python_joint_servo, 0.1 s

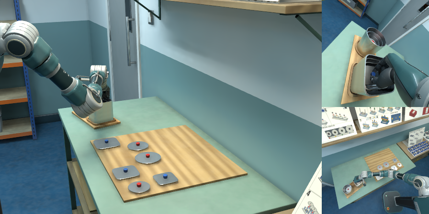R joints 22 31 -9 82 35 -64 -7, 609 -305 908, 0 -3 -100, 99 17 0, 4, tips 15 33 124, 16 58 126, 7 45 63, -10 43 56, -22 42 51. Torso joints 826. Base. Camera -1220 -682 1510, 95 4 -32, 3 -100 -2
arm.servo_j([0.388, 0.539, -0.157, 1.433, 0.607, -1.116, -0.122])
arm.gripper.move(0.004)
arm.move_thumb(0.015, 0.033, 0.124)
arm.move_index(0.016, 0.058, 0.126)
arm.move_middle(0.007, 0.045, 0.063)
arm.move_ring(-0.010, 0.043, 0.056)
arm.move_little(-0.022, 0.042, 0.051)
torso.move(0.826)
base.move(0.000, 0.000, 0.000)

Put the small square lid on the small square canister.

arm.servo_j([0.396, 0.538, -0.160, 1.425, 0.607, -1.120, -0.124])
arm.gripper.move(0.001)
arm.move_thumb(0.017, 0.046, 0.119)
arm.move_index(0.018, 0.046, 0.121)
arm.move_middle(0.007, 0.044, 0.063)
arm.move_little(-0.021, 0.042, 0.051)
